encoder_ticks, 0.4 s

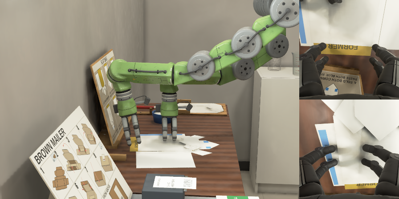R joints -27 -4 53 46 40 -116 -30, 478 9 6, -1 2 -100, -11 99 2, 56, tips 18 -36 135, 18 36 135, -18 36 135, -18 -36 135. L joints -8 48 0 41 139 126 63, 605 107 38, -20 -3 -98, -16 99 0, 105, tips 18 60 147, 18 -60 147, -18 -60 147, -18 61 146. Torso joints 733. Base. Camera 359 1881 617, 10 -97 -24, -99 -10 0
1741,2000,2653,2572,2501,725,1704,56,18,-36,135,18,36,135,-18,36,135,-18,-36,135,1954,2596,2052,2520,3625,3487,2762,105,18,60,147,18,-60,147,-18,-60,147,-18,61,146,733,0,0,2048

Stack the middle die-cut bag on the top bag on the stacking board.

1745,2021,2630,2561,2489,745,1679,54,18,-35,135,18,35,135,-18,35,134,-18,-35,135,1954,2599,2049,2516,3628,3483,2765,105,18,60,147,18,-61,147,-18,-60,147,-18,60,147,733,0,0,2048
